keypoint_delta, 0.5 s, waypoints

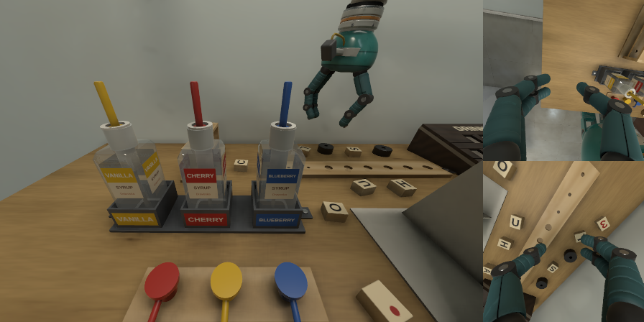R 195 91 364, -4 100 3, -62 -5 78, 53, tips 0 -36 146, 12 34 147, -12 35 147. L -368 -39 249, 0 100 0, 100 0 8, 40, tips 0 29 145, 12 -28 147, -12 -28 146. Base. Head 0 30. Camera 219, 0 50 87, 100 0 0

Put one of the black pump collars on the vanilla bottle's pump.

R559577573518500510486501490t500499500i500500500m500500500 L500500500504500501495500500t500500500i500500500m500499500 E499500
